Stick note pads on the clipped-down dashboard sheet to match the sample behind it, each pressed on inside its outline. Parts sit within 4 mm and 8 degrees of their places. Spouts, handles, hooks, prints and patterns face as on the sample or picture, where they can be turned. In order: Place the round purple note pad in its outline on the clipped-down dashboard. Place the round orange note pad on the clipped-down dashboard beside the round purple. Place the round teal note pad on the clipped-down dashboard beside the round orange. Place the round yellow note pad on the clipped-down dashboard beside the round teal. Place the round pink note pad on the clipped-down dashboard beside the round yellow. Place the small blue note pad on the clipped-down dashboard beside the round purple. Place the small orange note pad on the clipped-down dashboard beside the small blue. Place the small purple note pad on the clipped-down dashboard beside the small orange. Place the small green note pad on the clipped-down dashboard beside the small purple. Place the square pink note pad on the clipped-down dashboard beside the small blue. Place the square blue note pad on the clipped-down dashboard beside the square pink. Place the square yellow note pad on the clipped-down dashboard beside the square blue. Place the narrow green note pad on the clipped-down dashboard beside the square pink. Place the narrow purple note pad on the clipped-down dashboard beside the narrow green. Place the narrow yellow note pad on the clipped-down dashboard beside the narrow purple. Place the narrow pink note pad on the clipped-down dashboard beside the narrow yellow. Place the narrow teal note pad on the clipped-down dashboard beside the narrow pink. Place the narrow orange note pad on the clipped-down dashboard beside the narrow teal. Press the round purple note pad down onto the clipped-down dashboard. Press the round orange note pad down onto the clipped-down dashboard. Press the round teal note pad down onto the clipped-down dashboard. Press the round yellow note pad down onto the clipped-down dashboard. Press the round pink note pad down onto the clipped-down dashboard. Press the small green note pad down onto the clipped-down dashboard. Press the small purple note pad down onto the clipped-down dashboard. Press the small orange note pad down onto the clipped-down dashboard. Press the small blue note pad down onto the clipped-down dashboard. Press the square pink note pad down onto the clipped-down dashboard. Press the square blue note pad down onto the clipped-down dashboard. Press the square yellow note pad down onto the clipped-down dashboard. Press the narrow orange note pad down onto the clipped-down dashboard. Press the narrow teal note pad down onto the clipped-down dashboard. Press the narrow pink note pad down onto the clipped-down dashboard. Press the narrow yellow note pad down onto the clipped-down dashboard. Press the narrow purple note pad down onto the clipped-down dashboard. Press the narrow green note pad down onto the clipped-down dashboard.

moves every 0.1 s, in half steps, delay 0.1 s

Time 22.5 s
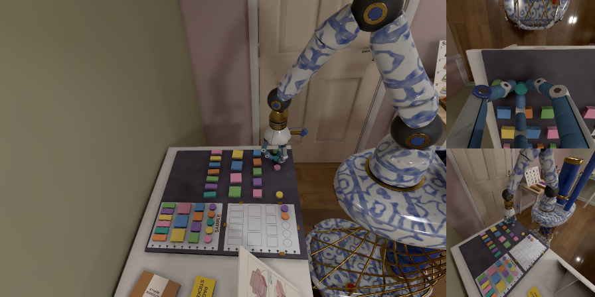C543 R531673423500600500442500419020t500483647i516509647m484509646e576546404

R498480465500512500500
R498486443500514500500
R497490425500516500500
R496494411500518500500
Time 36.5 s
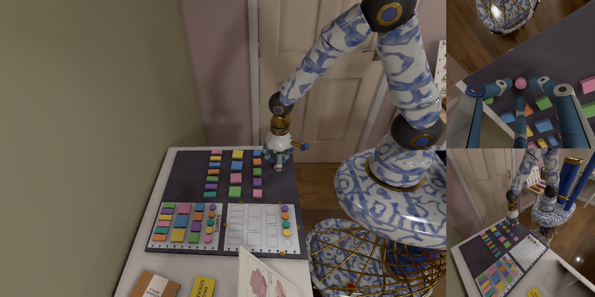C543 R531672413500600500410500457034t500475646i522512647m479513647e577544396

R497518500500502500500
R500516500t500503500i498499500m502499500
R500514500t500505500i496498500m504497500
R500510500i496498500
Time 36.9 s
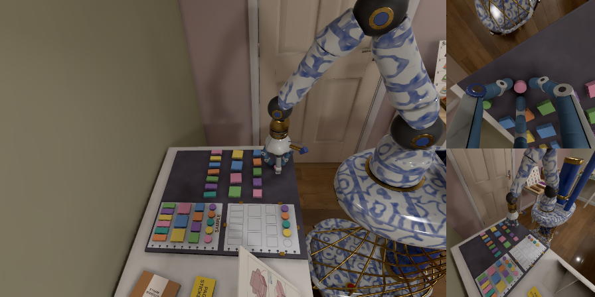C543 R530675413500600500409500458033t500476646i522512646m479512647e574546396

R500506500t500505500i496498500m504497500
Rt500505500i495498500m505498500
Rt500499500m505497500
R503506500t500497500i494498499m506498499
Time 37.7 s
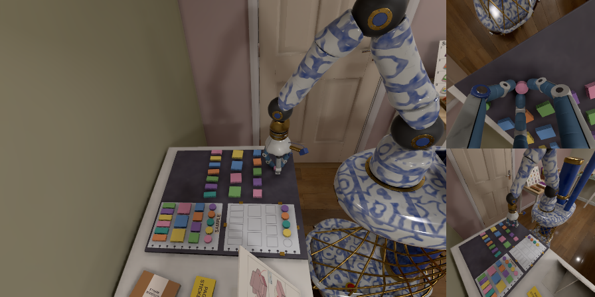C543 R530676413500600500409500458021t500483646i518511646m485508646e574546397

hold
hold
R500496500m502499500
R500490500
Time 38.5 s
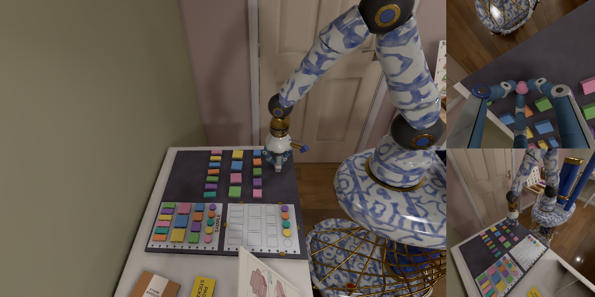C543 R530672412500600500409500458020t500483646i518511646m485508646e576545395

R497486439
R496490419
R495494407i498498500
R495496401
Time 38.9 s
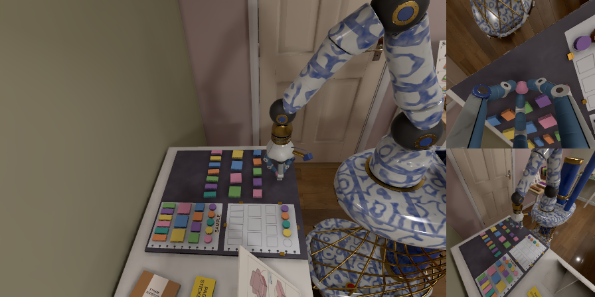C543 R530669400500600500409500458020t500483646i518511646m485508646e579543390

R496498400
R497500398m502500499
R497500398
R496500400499498501500
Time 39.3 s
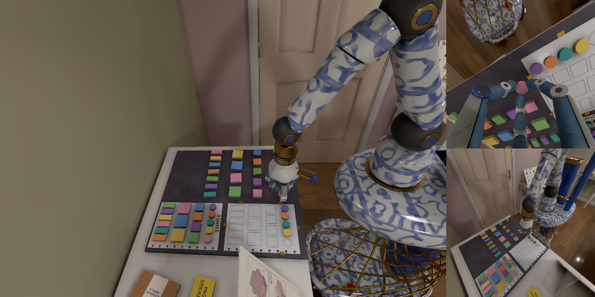C543 R529669376500600501409500458020t500483646i518510647m485508646e580542382

R496502400
R496504400m501499499
R496506405
R496506417
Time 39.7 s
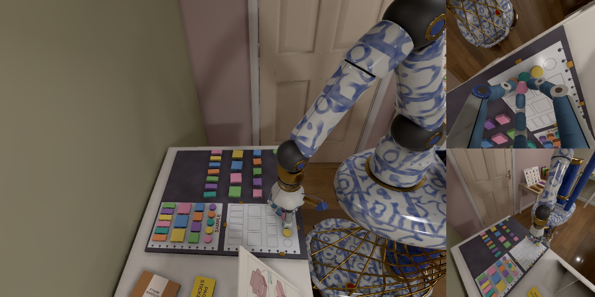C543 R528670355500600501410500457020t500483646i518510647m485508646e578544373

R497506436
R499506455
R501506473
R498504484
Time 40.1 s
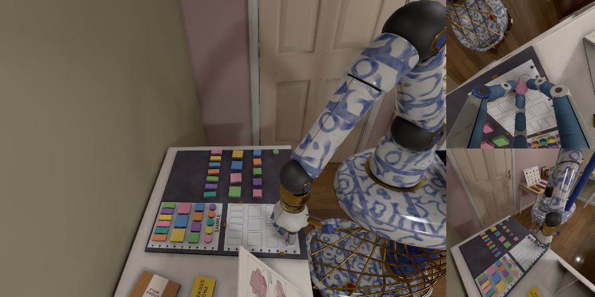C543 R528671342500600501410500457020t500483646i518510647m485508646e576547366

R498502493
hold
hold
hold
hold
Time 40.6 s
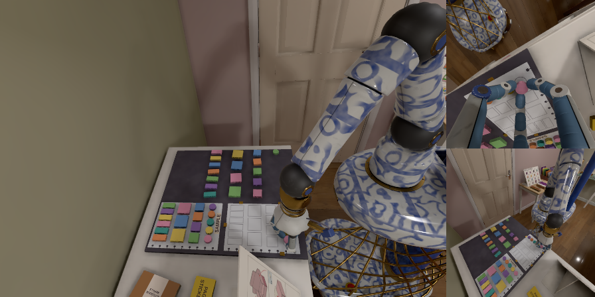C543 R528671341500600500410500457020t500483646i518510647m485508646e575547365

R501508501
R503516503t500501500m501500500
R501516501
R500514500i498499499
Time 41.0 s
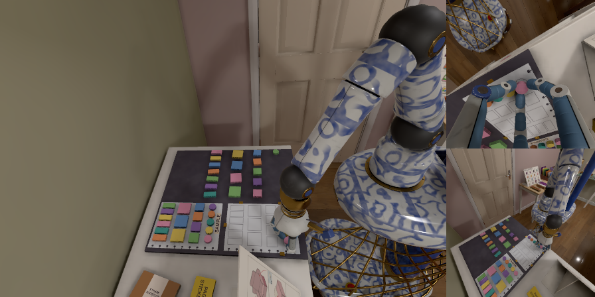C543 R528673341500600500410500457020t500483646i518510647m485508646e575548365

R500510500
R500508500
Rt500501500i499500500m501500500
R500500500t500499500i501500500m499500500
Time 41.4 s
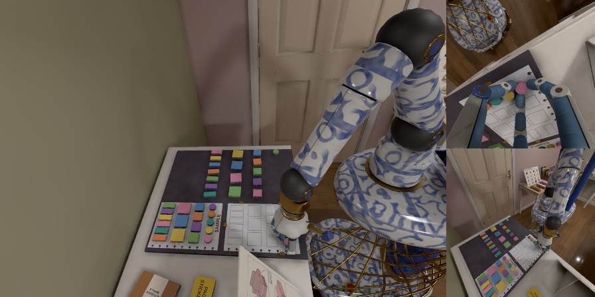C543 R528676341500600500410500457020t500483646i517510646m485508646e573549364

Rt500498500i502501500m499501500
Rt500497500i503501500m498501500
hold
Rt500498500i502501501
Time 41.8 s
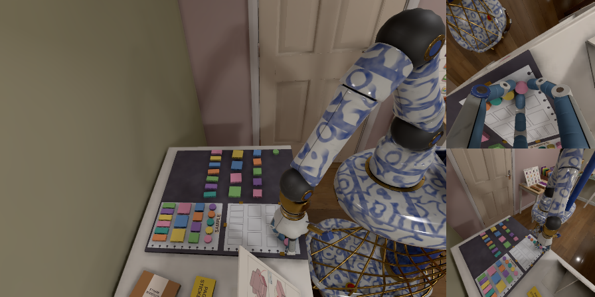C543 R528676341500600500410500457024t500481646i519511646m483509646e573549364

Rt500498500i502501501
R501496501
R501492501
R500486500i500501500m499501500
R499480501t500497500i501501500m497502500
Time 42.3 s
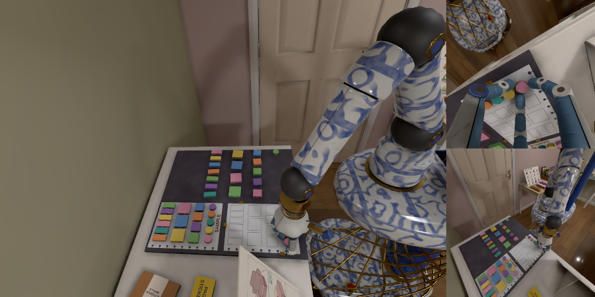C543 R528674341500600500410500457027t500479646i521512647m483509646e574549365

R499478504t500491500i505503499m492505500
R499480513497500500500m492505500
R496486527496500499500
R493488545494502500500
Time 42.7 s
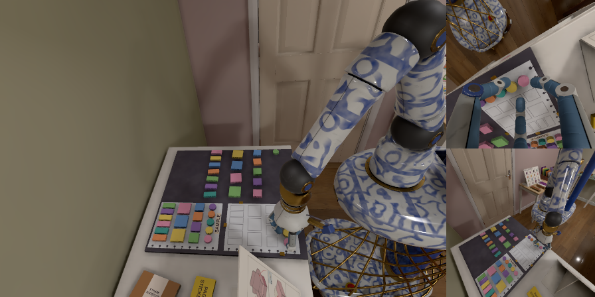C543 R528670343500600499410499457041t500471646i525514646m476514646e576547367

R489492570494502500500
R487494587493502502500
R484496601493502502500
R484496607492504500500
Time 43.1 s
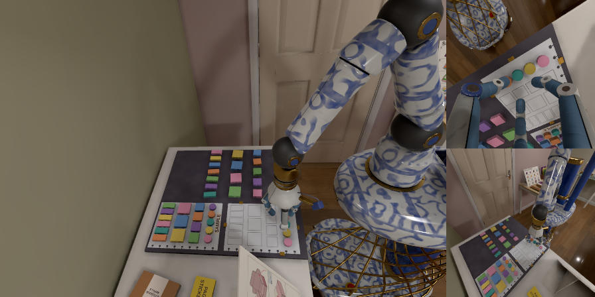C543 R525669358499600494409496459044t500470646i526515646m474515646e577544375

R485498609492504500500
R483500611493502502500
R483500611494502500500
R485500609494502500500
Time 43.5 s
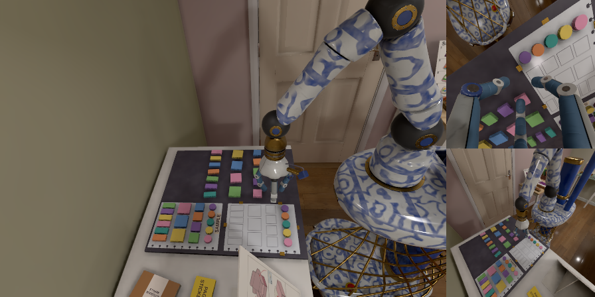C543 R522668382498599488408493461044t500470646i526515646m474515646e576544388

R485500609493502502500
R485500609493504502500e484514549
R485502609493504502500e481518549
R484504607494502500500
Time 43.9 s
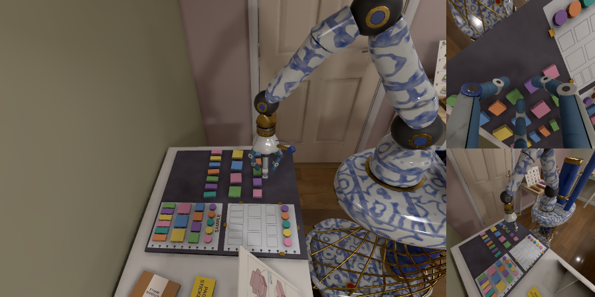C543 R518668402497598482408491463044t500470646i526515646m474515646e573547399

R486506602494502500500
R487506589493504502500
R489506570493502502500
R493506551496502502500
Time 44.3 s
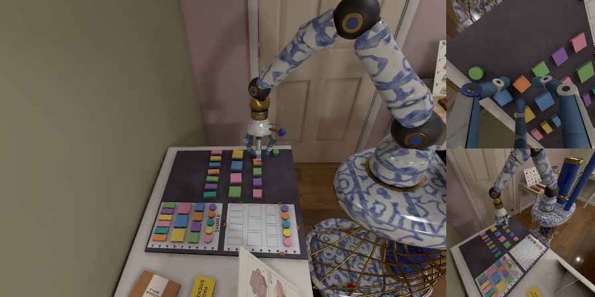C543 R515669425496597476407488466044t500470646i526515646m474515646e569552411

R497506530
R499504516
R499502507500500500500
hold
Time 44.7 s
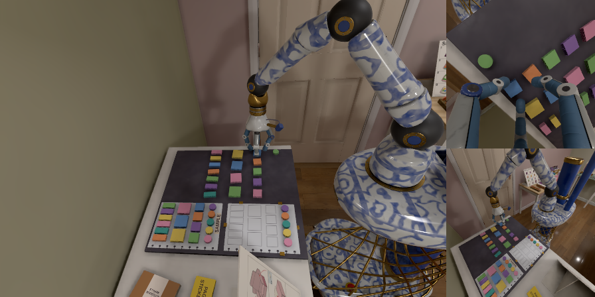C543 R514671431496597475407487466044t500470646i526515646m474515646e568555416

hold
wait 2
R497506500
R496514499
R497518497
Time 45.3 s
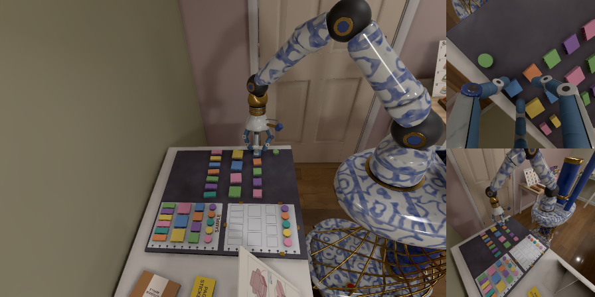C543 R514671431496597475407487466044t500470646i526515646m474515646e568556416

R499516499t500502500i498499500m502499500
R500514500t500505500i496498500m504498500
R500510500
Rt500504500i496498500m504498500
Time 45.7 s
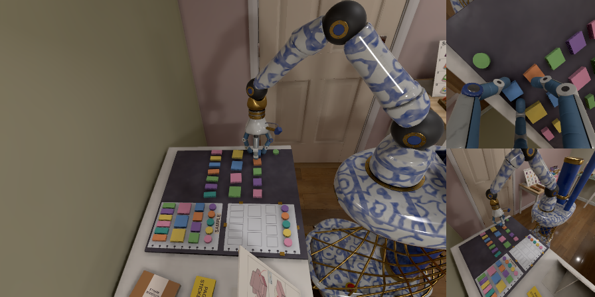C543 R513675431496597475407487466040t500472646i524514646m475514646e566557417

Rt500505500i496498500m504497500
R499504499m504497500
Rt500502499i499499499m502499499
hold
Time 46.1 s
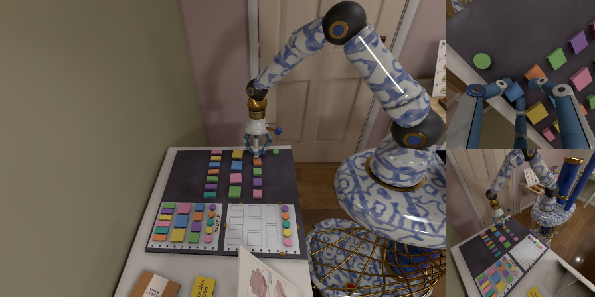C543 R513675431496597475407488466032t500475647i519511646m479513647e566557417

R499504499t500503499i499499500m503498499
R499500499t500503500
hold
hold
R500498500
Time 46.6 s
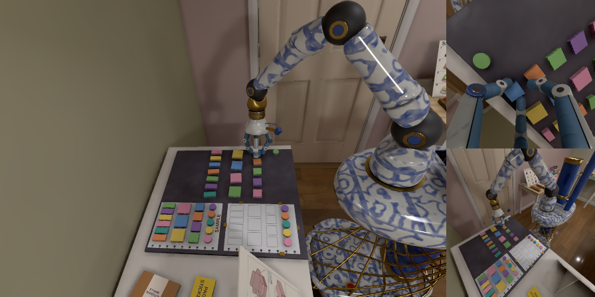C543 R513675431496597475407487466030t500476647i519511646m480513647e566557417

R500492500
R500484497
R501476493
R502476480
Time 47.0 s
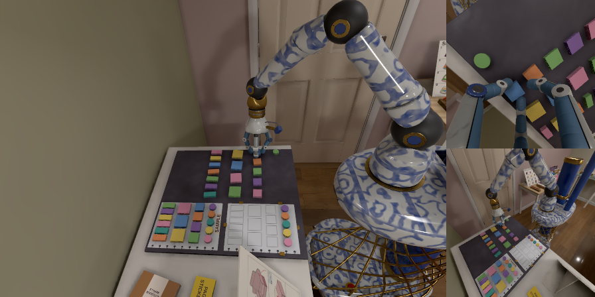C543 R513673431496597475407487466030t500476647i518510646m480513647e567556416

R503480462500498500500
R505486436500496500500
R506490415
R507494402499496499500m501497499
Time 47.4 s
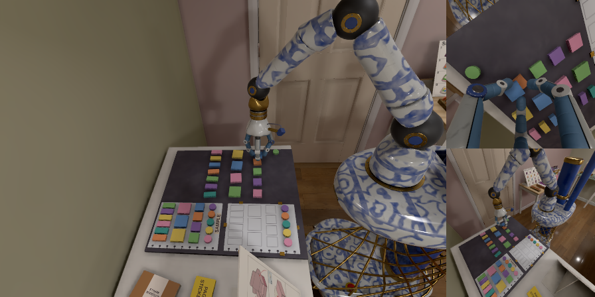C543 R514669420496597475407487465030t500476647i518510646m480513647e569552412

R507496397
R509498395499496501500
R510498394499496501500
R510500394499496499500
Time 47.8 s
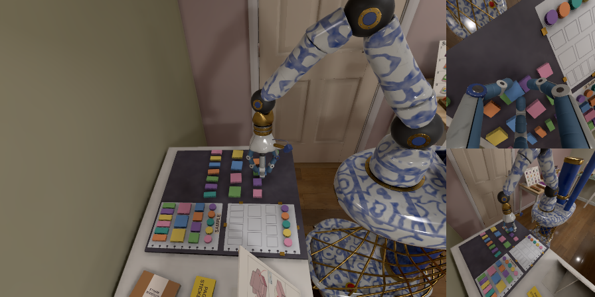C543 R516668398496597475408487463030t500476647i518510646m479512647e572548403

R509504395499496499500
R509506401
R506506412499496501500
R507506432
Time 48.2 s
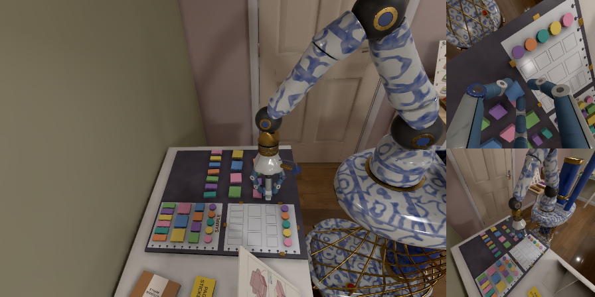C543 R518669376498597474409487461030t500476647i518510646m479512647e572546394

R504506452500498500500
R502504472
R501504484
R500502494
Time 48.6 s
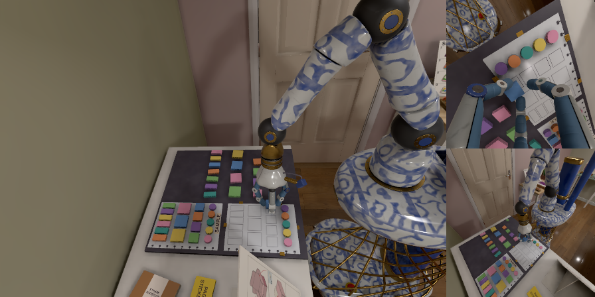C543 R519670367498597475410487459030t500476647i518510646m479512647e571546390

R500502497
hold
hold
hold
R500508500500498500500
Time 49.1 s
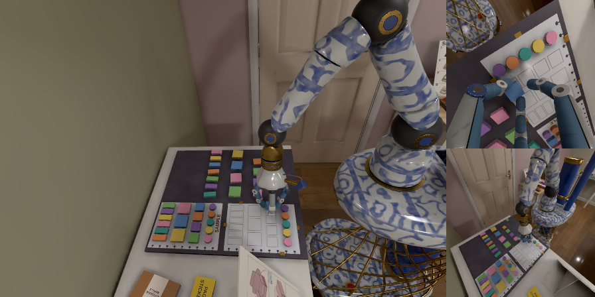C543 R519671366498597474410487459030t500476647i518510646m479512647e571547389

R500514500500496500500
R500516500
R500514500
R500512500
